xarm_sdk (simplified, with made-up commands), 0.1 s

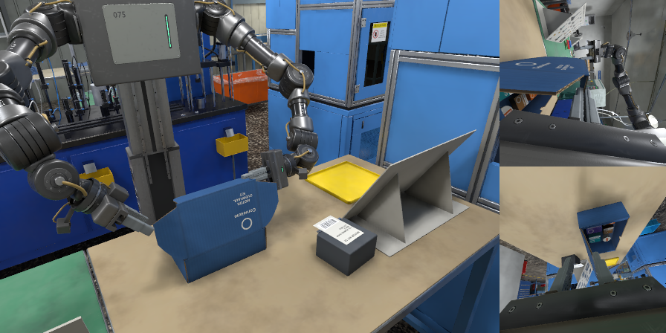R 634 -159 212, -4 66 -75, -100 -7 -1, 36. L 551 135 209, 10 -99 1, -33 -2 95, 2. Base. Camera 1286 -210 633, -81 39 -43, 45 89 -4
right.set_servo_cartesian([633.6, -159.3, 211.9, -178.9, 41.3, -85.3])
right.set_gripper_position(281)
left.set_servo_cartesian([551.3, 135.1, 209.3, 89.1, -19.0, 6.3])
left.set_gripper_position(14)
base.move(0.0, 0.0, 0.0)

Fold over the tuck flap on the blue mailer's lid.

left.set_servo_cartesian([558.0, 134.3, 197.6, 88.6, -38.5, 7.1])
left.set_gripper_position(0)
